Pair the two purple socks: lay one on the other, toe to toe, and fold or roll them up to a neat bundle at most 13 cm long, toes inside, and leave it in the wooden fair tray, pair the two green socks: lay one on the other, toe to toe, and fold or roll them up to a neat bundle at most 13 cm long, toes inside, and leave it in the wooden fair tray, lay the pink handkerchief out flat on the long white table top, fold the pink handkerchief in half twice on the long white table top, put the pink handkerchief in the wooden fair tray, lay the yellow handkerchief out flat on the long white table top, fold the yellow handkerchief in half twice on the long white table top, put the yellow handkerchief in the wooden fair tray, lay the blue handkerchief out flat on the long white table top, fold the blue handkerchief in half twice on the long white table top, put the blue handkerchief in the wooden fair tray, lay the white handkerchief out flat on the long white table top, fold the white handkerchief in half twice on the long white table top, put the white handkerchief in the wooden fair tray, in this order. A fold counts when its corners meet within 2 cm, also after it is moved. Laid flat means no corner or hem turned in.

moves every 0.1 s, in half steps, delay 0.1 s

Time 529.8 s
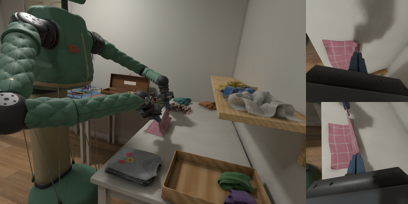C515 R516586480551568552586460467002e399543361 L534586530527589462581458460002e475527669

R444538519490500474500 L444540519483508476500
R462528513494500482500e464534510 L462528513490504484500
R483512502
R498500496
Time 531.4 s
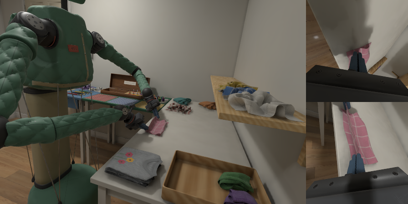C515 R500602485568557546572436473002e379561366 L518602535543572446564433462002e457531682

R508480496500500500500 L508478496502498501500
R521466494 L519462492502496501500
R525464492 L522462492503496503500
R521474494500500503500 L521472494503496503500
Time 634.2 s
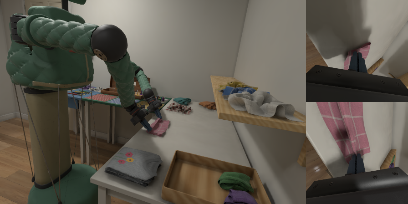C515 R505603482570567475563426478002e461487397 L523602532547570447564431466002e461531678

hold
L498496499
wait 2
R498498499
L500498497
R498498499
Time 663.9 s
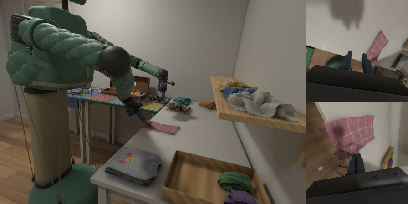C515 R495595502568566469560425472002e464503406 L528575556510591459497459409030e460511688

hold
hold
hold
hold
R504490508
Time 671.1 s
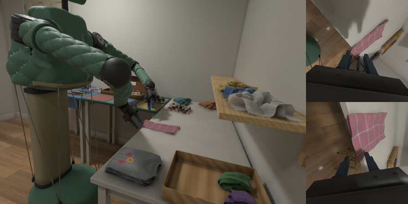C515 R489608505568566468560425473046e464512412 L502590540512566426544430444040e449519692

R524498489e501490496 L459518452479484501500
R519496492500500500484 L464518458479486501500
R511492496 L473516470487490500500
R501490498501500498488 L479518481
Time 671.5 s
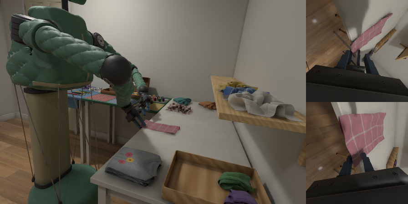C515 R494608503568566468560425473030e464510411 L495594531519557420549424458044e444531690

R496488502 L486516489497496500500
R494488501500500500491 L491510492
R493492502 L494504495e505504494
R493494502500500500495 L497500497e511496496
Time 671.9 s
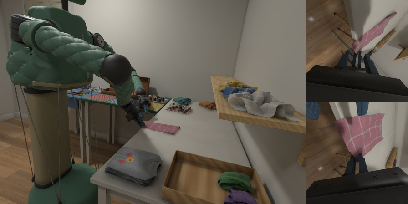C515 R493606503568566468560425473011e464510411 L493597530521555419550423460044e442535689

R490496502500500500495
R492496501
R494496501
L496496499
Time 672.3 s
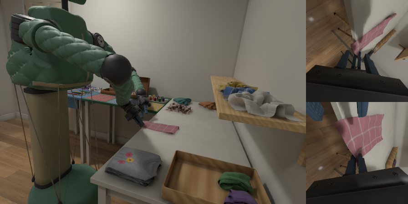C515 R492606504568566468560425473009e464510411 L493597530521556419550423460044e442534689

hold
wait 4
L498500499
hold
L497498497
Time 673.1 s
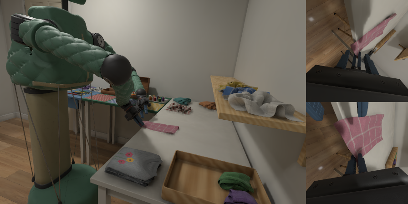C515 R492606504568566468560425473009e464510411 L493598530521556419550423460044e442534689

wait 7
R498498499501500498505
R501500498501500498514
R501502498
R501502498500500500522
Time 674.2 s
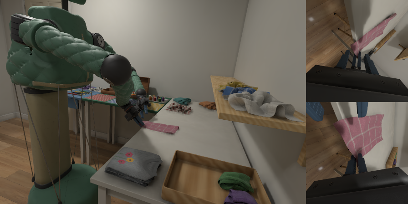C515 R492606504569566469560425473021e464510411 L493597530521556419550423460044e442534689

hold
R498498499501500498500
hold
hold
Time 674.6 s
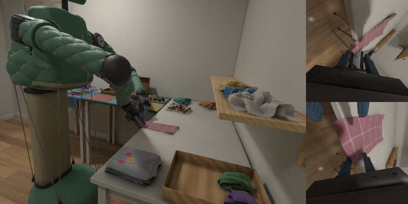C515 R493607504569566469559424472034e464511411 L493597530521556419550423460044e442534689

hold
R498504499500500500509 L497510497500500500503
R500508497500502500518 L495522496502500501506
R501510496 L495528493
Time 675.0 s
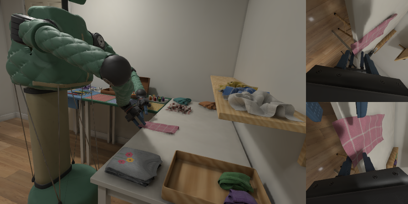C515 R493608504569566469559425472051e464511411 L493600529520556420550424460050e442536688

R504508495497500500504 L496526492501500498503
R507504495 L500526490
R509500495500500500500 L507522488500500500503
R511500493 L514520486
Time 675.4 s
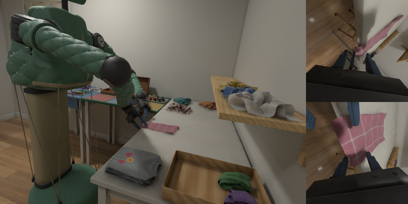C515 R495609503568565468560424473055e464512411 L494606528520556420550424460056e442541686

R509500495 L517514483e523514478
L521506481e526510477
R498496499500500500496 L524498480e525510479
R497492500 L518496481e524510480
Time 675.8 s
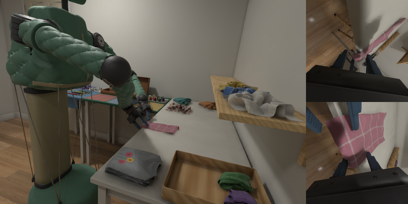C515 R496610502568566468560425473055e464511411 L499608524520556420550424460056e445543682

R494490501500500500486 L513494484500500500489e518508484
R493490502 L506490492e513502490
R490490502500500500490 L498490499500500500479e508496496
R486488504 L493488502e504494501
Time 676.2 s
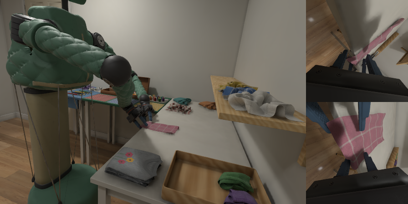C515 R495609503568566468560425473034e464511411 L501607522520556420551424460056e447544680

R485478503500500497490 L489484504501500498470e503492503
R481480505501500498490 L486488504e502492504
R483488505500500500488 L488492506500500500460e502492504
R485490506 L488492506500500500476e502492504
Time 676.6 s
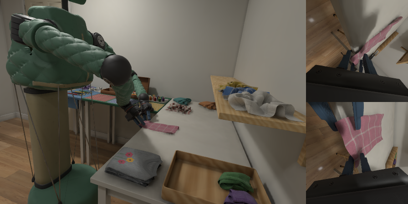C515 R492606504568566468560424473012e464511411 L499605523520556420550424459026e446543682

R485492506500500500494 L488494506500500500492e502494504
R486492504500500500494 L488496506500500500493e502494504
R487494503500500500495 L491496505e500496503
R492496501500500500495 L492498504e503496500
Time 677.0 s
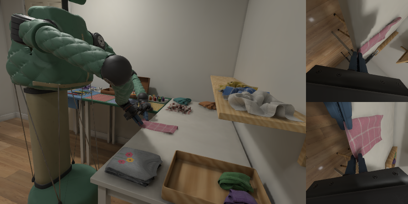C515 R490605505568566468560425473009e464511412 L497605525520556420550424460003e445542684

L494498501500500500495e507496498
hold
R498498499
hold
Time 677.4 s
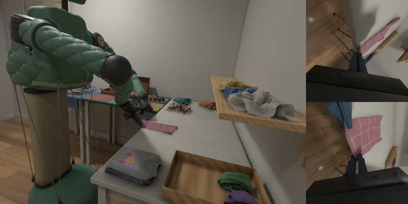C515 R489605505568566468560425473009e464511412 L497604525521555419550423460002e445541684

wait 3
R498488499503500503500 L498492499505498504500
R501480498505498504500 L500484497507498508500
R504476495505498507500 L503478497507498508500
R508474493505498507500 L505474494505498507500
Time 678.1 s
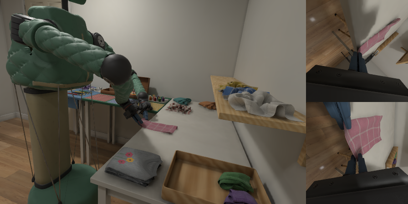C515 R490603505567567470561426472009e464509410 L497603525520558421553426459002e445541684

R511472493507498508500 L508472493505498507500
R511470493507498508500 L511472493507498508500
R515468491509498515500 L515468491510496513500
R520466488511498519500 L519464489513494518500e542492477
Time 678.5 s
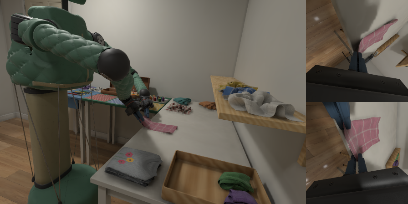C515 R492597504563573474567432470009e462503403 L500598524517563424558431456002e450540682

R524464486514496521500 L526462487516494521500
R528462484515496523500e483456458 L531462484516494521500
R534464484515496523500 L532464482515494523500
R534468484514496521500 L534468484515494523500
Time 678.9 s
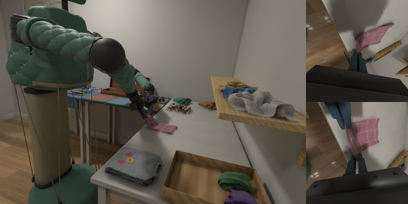C515 R497591502553583482576444466009e459496396 L505591522511572431568444453002e457539677

R535472482515496523500 L535472485515494523500
R534478484514496524500 L535478482514494524500
R536482480516496525500 L537482483516494525500
R538484482517498524500 L538484482516494525500
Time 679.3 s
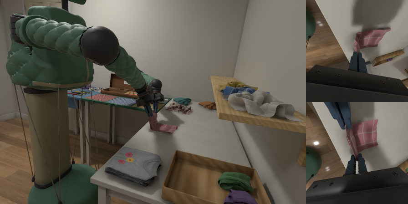C515 R505586498538592492585462463009e455490389 L512586518501579439578461451002e466540669

R538488479517498524500 L541486481516492525500
R535490482515496523500 L538490482515492523500
R523492488509498515500 L522492489509496515500
Re505498507
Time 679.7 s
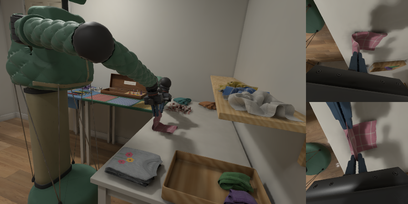C515 R514584494519598505591484462008e452489384 L522584514488585448586483452002e476541657

L499496502
hold
hold
hold
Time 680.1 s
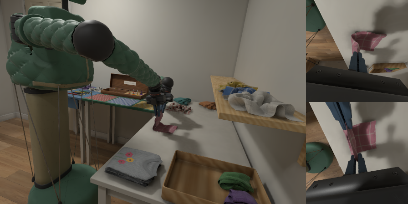C515 R515583494519598505591485462008e452488384 L522583514487585448586484452002e476541657

R498498496
R498498496 L500500500
hold
hold
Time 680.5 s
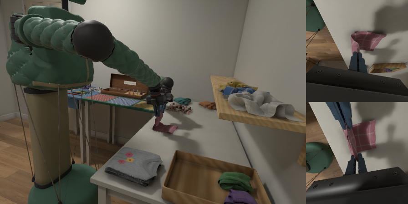C515 R515583494519598505591485462006e452488384 L522584514487585448586484452002e476541657

hold
hold
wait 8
R511500493507500508500 L513500493505498509500
R524506486512500517500 L530502485509494518500
